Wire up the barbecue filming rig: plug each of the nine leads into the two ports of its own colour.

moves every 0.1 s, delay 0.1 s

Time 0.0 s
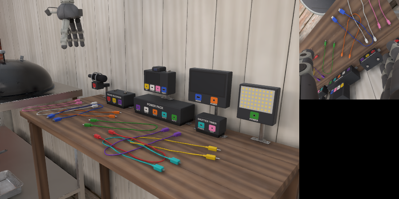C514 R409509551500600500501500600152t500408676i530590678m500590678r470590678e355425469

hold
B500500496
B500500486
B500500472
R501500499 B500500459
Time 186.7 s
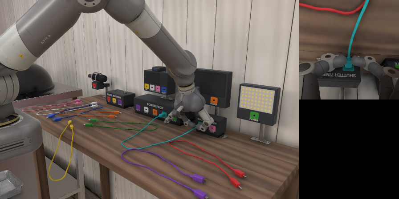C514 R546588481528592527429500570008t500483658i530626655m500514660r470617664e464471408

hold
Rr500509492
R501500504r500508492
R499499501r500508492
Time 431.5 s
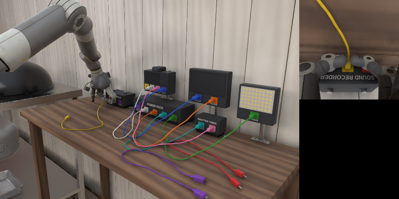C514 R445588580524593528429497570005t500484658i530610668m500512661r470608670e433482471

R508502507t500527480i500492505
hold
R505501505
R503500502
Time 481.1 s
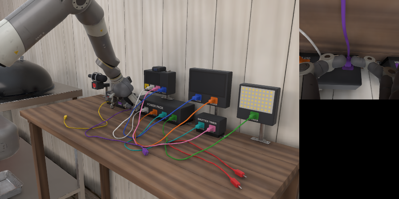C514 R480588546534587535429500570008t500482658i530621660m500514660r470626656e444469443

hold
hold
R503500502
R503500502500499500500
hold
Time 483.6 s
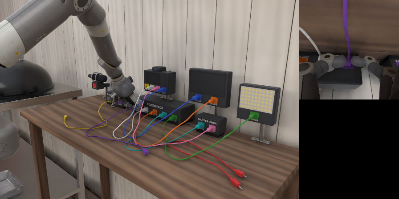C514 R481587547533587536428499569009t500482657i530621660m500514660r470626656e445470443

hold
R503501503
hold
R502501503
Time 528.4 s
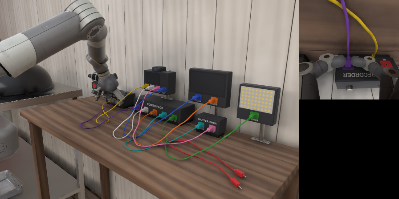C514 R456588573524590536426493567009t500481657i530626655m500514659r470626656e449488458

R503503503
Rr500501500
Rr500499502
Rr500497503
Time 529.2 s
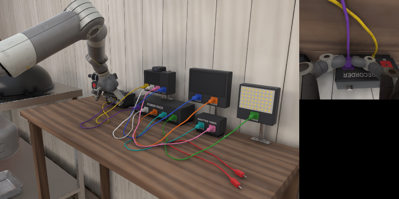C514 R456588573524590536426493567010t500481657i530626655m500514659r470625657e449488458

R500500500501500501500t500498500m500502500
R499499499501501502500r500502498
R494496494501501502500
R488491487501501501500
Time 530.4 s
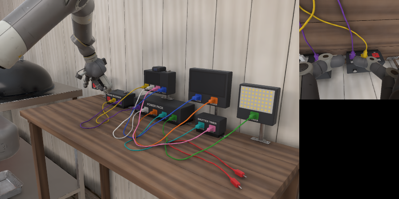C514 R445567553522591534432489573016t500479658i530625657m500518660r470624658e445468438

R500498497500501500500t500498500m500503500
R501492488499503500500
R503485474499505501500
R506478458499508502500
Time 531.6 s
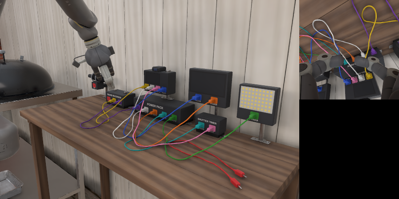C514 R463550500530594518476489596021t500477658i530625657m500521660r470624658e423446401

R543504447499522502500
R542505448499522501500
R542506449499522500500e498500490
R544506449499523500500
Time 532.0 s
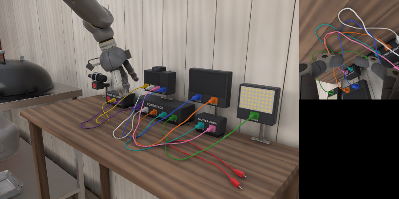C514 R481552476532594508509489599021t500477658i530625657m500521660r470624658e417445393

R545505450499523500500
R545505450499523499500e507504497
R545505451499524498500e512507497
R546506451498525498500e517509499
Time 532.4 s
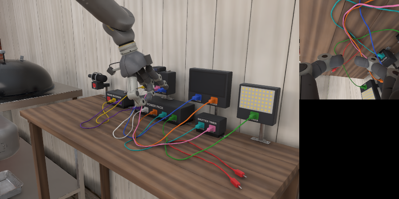C514 R501555453532595496543489590021t500477658i530625657m500521660r470624658e420446390

R547506453498526498500e521512500
R548507454498525497500e525515500
R548510454498524497500e529519499
R549514456498523498500e533523499
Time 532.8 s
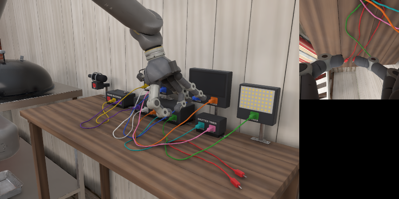C514 R521558431530594482574490567021t500477658i530625657m500521660r470624658e429452388

R549517458498522499500e536527500
R549520459499521499500e537532501
R549522460499521499500e538537503
R546530464499519499500e538541505
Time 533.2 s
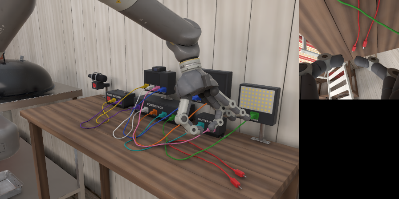C514 R543566411521593471592490538021t500477658i530625657m500521660r470624658e444464387

R540540470499515499500e536544506
R525541482499509499500e527537503
R510534494499503499500
R502520501
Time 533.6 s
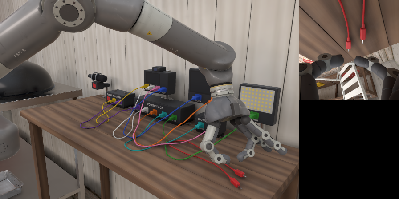C514 R556580400514593467598491519021t500477658i530625657m500521660r470624658e459482389

R500508503
hold
hold
R500508501
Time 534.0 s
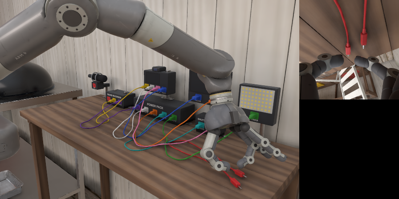C514 R557586400515593466598491519021t500477658i530625657m500521660r470624658e461484389

R501516501
R501519500
R500517500
R500512500
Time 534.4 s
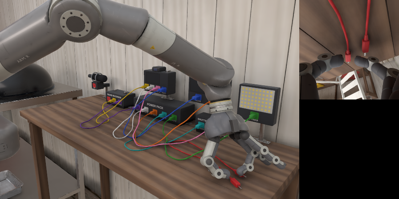C514 R557592400515593466598491519021t500477658i530625657m500521660r470624658e463487389

R500509501
R500505501
hold
hold
Rt500505501m500495500r500501499
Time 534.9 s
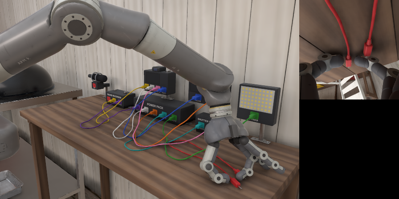C514 R557595400516593466598491519020t500477657i530625657m500521660r470624658e464489389

R499502502
hold
Rt500503500m500495500
Rt500503500m500495500
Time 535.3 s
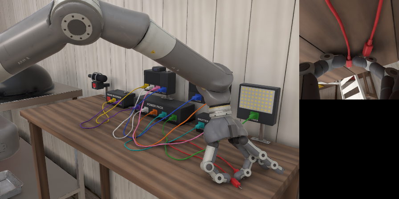C514 R557595401515593466598491519011t500482657i530625657m500517660r470623659e463489389

Rt500502499i500499501m500493497
Rt500512493i500496503m500479486r500499501
Rt500520486i500493506m500467474r500495504
Rt500523484i500492506m500465471r500491507
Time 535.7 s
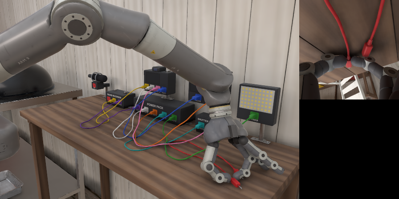C514 R557595401516593466598491519007t500483657i530623658m500514659r470622659e463489389

R500500501t500524484i500492506m500463471r500491507
R500496500t500524484i500492506r500492506
R500490500i500492506m500463470r500492505
R500481500t500523484i500492505m500464471r500492505
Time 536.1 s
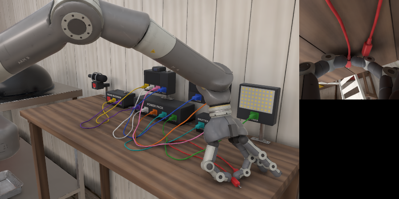C514 R557594401516593467598490519006t500484657i530613666m500513660r470612668e463488389

R500476500t500520487i500492505m500468476r500492505e495491499
R500483500t500517489i500492505m500472480r500492505
Rt500514492i500492505m500476485r500492505
Rt500511494i500491504m500481489r500494503
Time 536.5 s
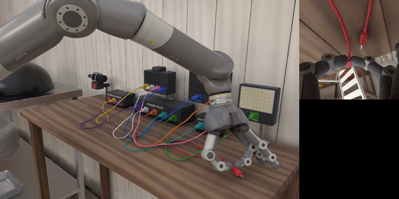C514 R557586401516593467598490519006t500484657i530604672m500513660r470602674e461485389

Ri500494503r500498501
Ri500510494r500510494
Ri500524484r500521487
Ri500524484r500521485
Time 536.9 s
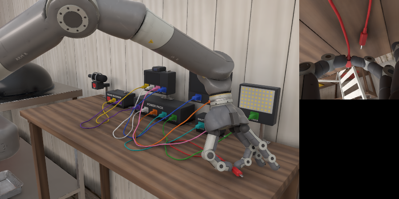C514 R557587401516593466598490519006t500484657i530603672m500513660r470603673e461485389

Ri500518486r500518486
Ri500509492r500512490
hold
hold
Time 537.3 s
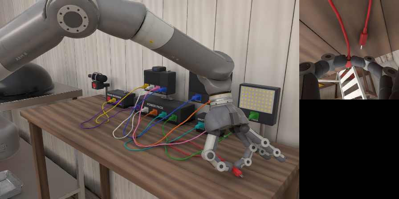C514 R557587401516593466598490519006t500484657i530622659m500513660r470625657e461485389

hold
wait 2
R501489496499500500500
R501476492497500500500
R501463487495500499500
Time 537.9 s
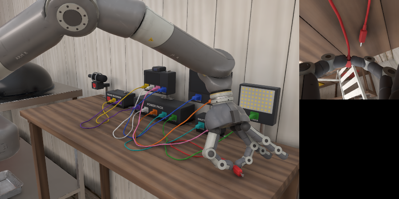C514 R557583399516592465598491519006t500484657i530621660m500513660r470626655e461484389

R500455483493500499500
R499450481493500499500e487479504
R497450481493500499500e486480502
R495451480493500499500e484479503
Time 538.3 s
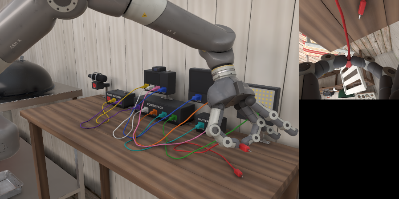C514 R557563392517588457597491520006t500484657i530621660m500513660r470626655e456476391

R493451480493500499500e483479504
R491451480493499499500e481478503
R489452480493498499500e480478502
R487453480493498499500e478478501
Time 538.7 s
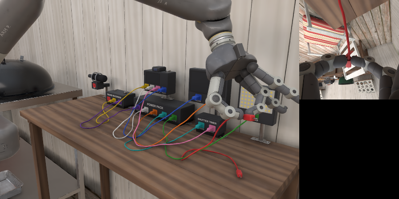C514 R554544384519584449597491522006t500484657i530621660m500513660r470626655e448466392

R486454480493498499500e476479501
R484454479493497499500e474479501
R482454479494497499500e472478501
R480455480494497499500e469478501
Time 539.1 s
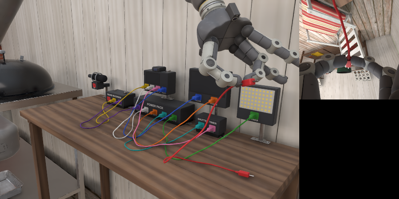C514 R547520373524577441596492528006t500484657i530621660m500513660r470626655e436456393

R479458481494496499500
R483467485495497500500
R488478490497498500500
R495490495
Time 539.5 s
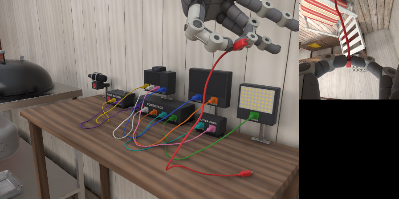C514 R538503366528572437594493534006t500484657i530621660m500513660r470626655e423447394

R498497498
hold
hold
hold
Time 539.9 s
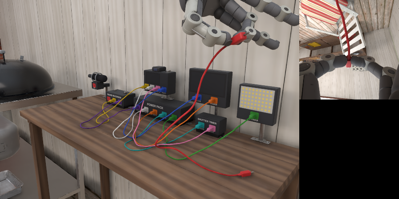C514 R538502365528572437594493534006t500484657i530621660m500513660r470626655e420445394

hold
hold
hold
hold
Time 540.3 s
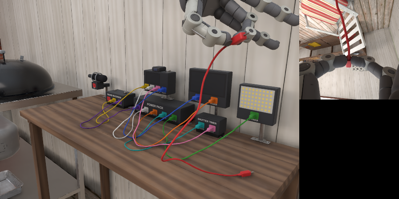C514 R538502365528572436594493534006t500484657i530621660m500513660r470626655e420445394

hold
hold
hold
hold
